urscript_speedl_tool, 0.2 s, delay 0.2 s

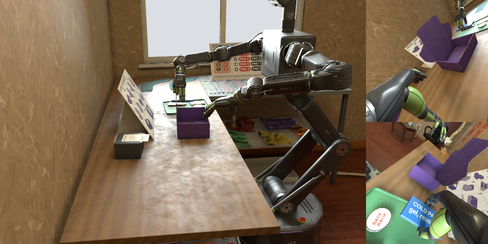R -15 608 1981, -1 100 1, -3 1 -100, 53, tips 15 12 125, 24 79 125, 6 80 125, -10 41 57, -22 41 52. L 146 527 1398, -22 97 12, 84 25 -48, 96, tips 15 13 123, 21 -105 124, 4 -106 125, -13 -107 121, -28 -104 102. Base. Camera 1447, -1 36 93, 100 2 0

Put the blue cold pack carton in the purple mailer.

speedl(in_tool([0.100, 0.063, -0.041, 0.00, -0.02, 1.12]), a=5) # right
rq_move(153) # right
set_thumb([0.000, 0.000, 0.000]) # right
set_index([0.000, 0.000, 0.000]) # right
set_middle([0.000, 0.000, 0.000]) # right
set_ring([0.000, 0.000, 0.000]) # right
set_little([0.000, 0.000, 0.000]) # right
speedl(in_tool([0.000, 0.000, 0.000, 0.00, 0.00, 0.00]), a=5) # left
rq_move(0) # left
set_thumb([0.000, 0.000, 0.000]) # left
set_index([0.000, 0.000, 0.000]) # left
set_middle([0.000, 0.000, 0.000]) # left
set_ring([0.000, 0.000, 0.000]) # left
set_little([0.000, 0.000, 0.000]) # left
set_base([0.000, 0.000, 0.00])
